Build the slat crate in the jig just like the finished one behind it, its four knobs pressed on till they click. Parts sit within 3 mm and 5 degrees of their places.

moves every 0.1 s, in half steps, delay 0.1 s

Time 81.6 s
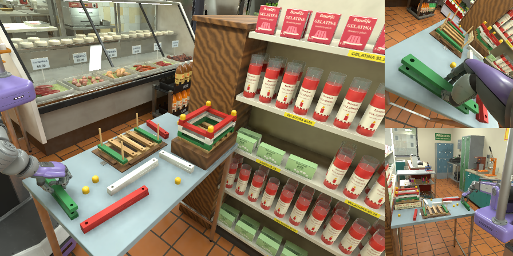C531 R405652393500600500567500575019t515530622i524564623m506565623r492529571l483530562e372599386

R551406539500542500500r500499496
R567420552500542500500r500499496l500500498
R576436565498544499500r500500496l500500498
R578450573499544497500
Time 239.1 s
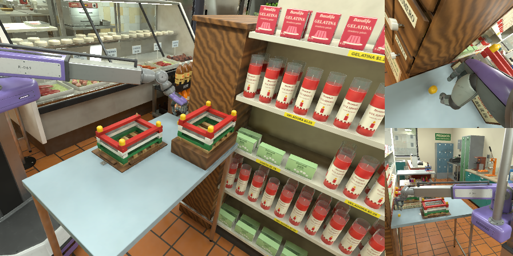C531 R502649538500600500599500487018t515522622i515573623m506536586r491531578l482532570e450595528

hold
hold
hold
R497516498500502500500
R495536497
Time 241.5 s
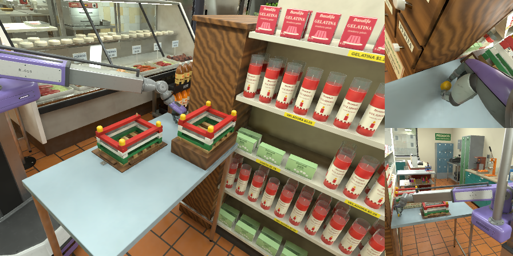C531 R502663539500600500599500486006t515531622i515568623m506536586r491531578l482532570e450608531

Rt501510496i501490498m500499496r500499496l501500497
Rt502514495i502485497m500498496l502499496
R497482498m500498496r500499496
R497456498m500498496r500499496l501499496
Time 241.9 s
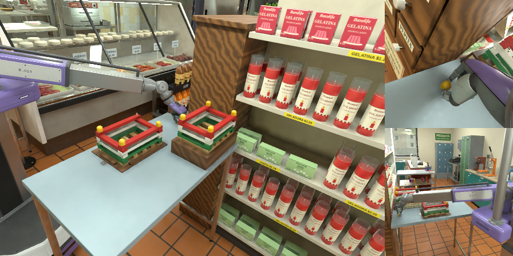C531 R502663539500600500599500486003t515532621i515566623m506535583r492531576l482532567e450608531

R482430487t501514495m500499496r500499496l501499496
R459416472m500499496r500499496l501499496
R431418456m501499496r500499496l501500496
R418424446t502514495m501499496r500499496l501500497
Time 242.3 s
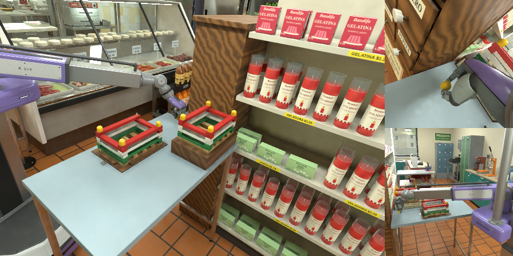C531 R499652537500600500599500486002t515532622i516566623m506533579r492530572l483530562e447599529

R411434442m500499496r500499496l501500497
R410440439m500499496r500499496l500500498
R408444440
R409444438m500500497r500500496l500501499
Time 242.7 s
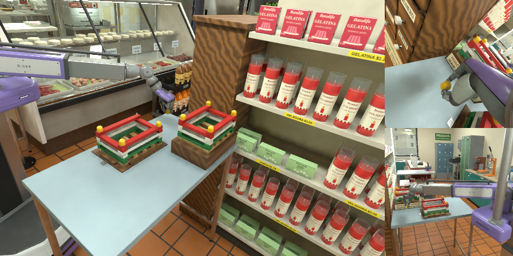C531 R483639527501600500599499486002t515532621i516566623m507532574r492528567l484530558e430587519

R407446437
R405448436
R406452439m500501498r500501498
R410460439499498502500
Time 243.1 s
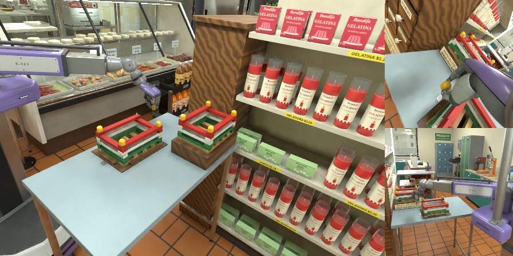C531 R466629515501600500599499486002t515532621i516566623m507532571r492528565l483531556e413579508

R423476449
R445500464
R467516477
R485526489
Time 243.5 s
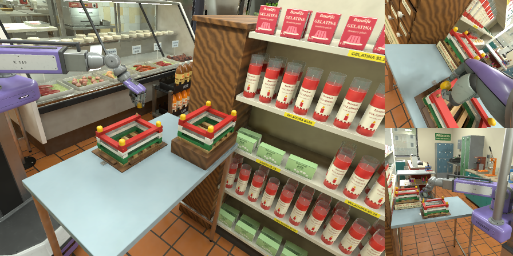C531 R451625505500600500599500487002t515532621i516566623m507533570r492529564l483531556e398575499

R495522497
R498512499
hold
hold
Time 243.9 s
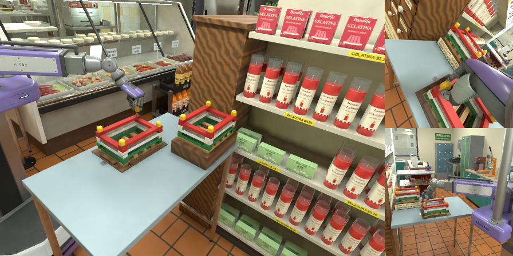C531 R449629504500600500599500487002t515532621i516566623m507533570r492529564l483531556e397578498

hold
R498500499
R498504496
R496508495
R495510493
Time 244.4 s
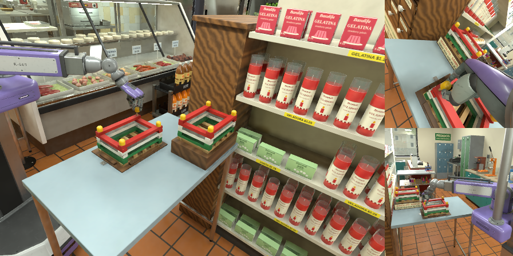C531 R449630504500600500599500487002t515532621i516566623m507533570r492529564l483531556e397578498

R496510495
R498510496
R497508498
R498508499
